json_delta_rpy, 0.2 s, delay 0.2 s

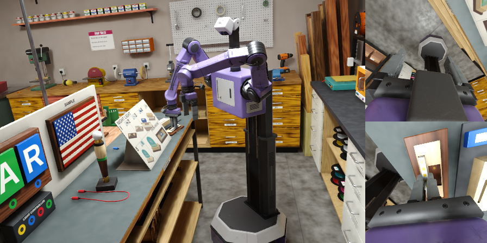R 377 -256 35, 0 0 -100, 61 -79 0, 11. L 453 191 239, 0 0 -100, 0 -100 0, 94. Base. Camera 1063 1565 718, -36 -88 -32, -91 41 -10

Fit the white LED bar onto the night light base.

{"right": {"grip": 0.00}}
